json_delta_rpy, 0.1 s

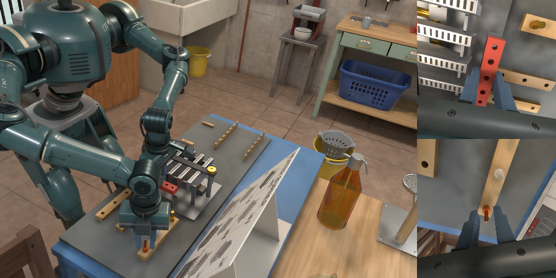R 554 -304 61, 0 0 -100, 87 50 0, 23. L 469 -129 91, 1 6 -100, 0 -100 -6, 22. Base. Camera 901 -760 759, -35 75 -56, 87 48 10

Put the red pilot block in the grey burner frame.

{"right": {"position": {"x": -0.8, "y": -0.2, "z": -6.0}}, "left": {"position": {"x": 0.0, "y": 0.1, "z": -3.2}, "grip": 0.00}}
